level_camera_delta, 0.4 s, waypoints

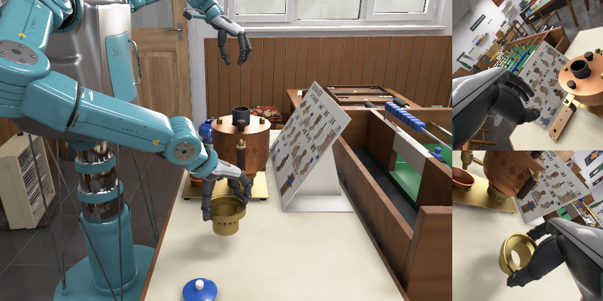R -8 426 671, 3 100 1, 78 -3 62, 88, tips 15 -4 125, 24 101 126, 6 98 126. L 23 173 1110, 8 100 -3, -92 9 39, 26, tips 15 -26 124, 23 -67 126, 6 -68 125. Base. Camera 529, 0 40 92, 100 1 0

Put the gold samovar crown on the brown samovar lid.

R510371555501500500485t501530501i499488503m500486500 L500500500500500500499t500500500i500501500m500501500 B500500500
